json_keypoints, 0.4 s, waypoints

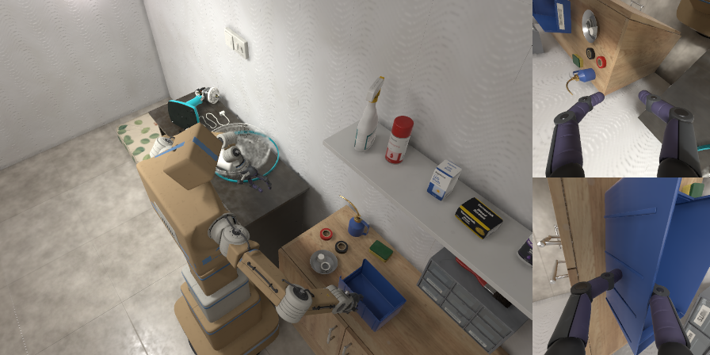R 370 -596 109, 51 1 -86, 86 0 51, 0, tips 0 -6 145, 0 8 146. L 380 63 213, 34 -58 -74, -37 64 -67, 50, tips 0 34 146, 0 -33 146. Camera -274 -991 1714, 35 56 -75, 81 -58 -5
{"right": {"points": [307.9, -598.0, 211.7, 361.0, -596.4, 103.6, 378.1, -596.3, 113.9], "thumb": [0.0, -5.9, 144.7], "index": [0.0, 7.8, 146.1]}, "left": {"points": [339.2, 133.1, 301.6, 366.7, 85.8, 189.2, 392.9, 41.0, 236.4], "thumb": [0.0, 33.8, 145.8], "index": [0.0, -33.1, 146.3]}}

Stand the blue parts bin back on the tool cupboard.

{"right": {"points": [306.1, -597.6, 177.9, 360.2, -596.8, 70.2, 377.2, -596.7, 80.7], "thumb": [0.0, 20.2, 128.7], "index": [0.0, -31.2, 117.1]}, "left": {"points": [338.9, 133.5, 301.6, 366.4, 86.1, 189.2, 392.7, 41.3, 236.5], "thumb": [0.0, 34.4, 145.7], "index": [0.0, -33.2, 146.2]}}
